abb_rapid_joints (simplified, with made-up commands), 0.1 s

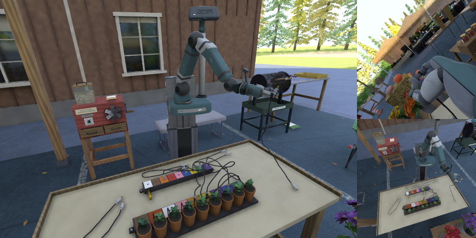R joints -33 18 121 -41 92, 571 375 506, 33 94 -10, 93 -34 -11, 1, tips 18 34 106, 19 57 108, 7 45 63. Torso joints 792. Base. Camera 1317 -181 712, -93 10 -37, 13 99 -5
MoveAbsJ [-33.2,17.6,121.3,-40.6,91.6], v10, fine, tool0;
g_MoveTo 1.5;
Set_thumb [17.6,34.3,106.2];
Set_index [19.0,56.7,108.1];
Set_middle [6.7,44.9,62.6];
Set_torso [792.3];
Set_base [0.0,0.0,0.0];

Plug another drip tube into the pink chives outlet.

MoveAbsJ [-33.2,12.3,119.4,-33.5,91.5], v300, fine, tool0;
g_MoveTo 0.0;
Set_thumb [20.6,52.3,96.2];
Set_index [23.0,38.7,95.1];
Set_middle [6.7,44.9,62.7];
